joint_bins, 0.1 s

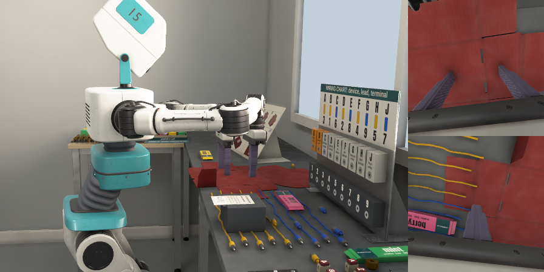R joints 93 39 -87 93 -87 95 -116, 490 -187 68, -1 0 -100, 17 99 0, 0. L joints 81 24 -80 86 -98 95 -130, 502 100 15, 1 0 -100, 18 98 0, 106. Torso joints 311. Base. Camera -187 -1462 444, 35 92 -16, 94 -35 1

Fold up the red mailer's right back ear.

124 121 126 106 123 125 112 0 128 128 128 128 128 128 128 213 128 128 128 128
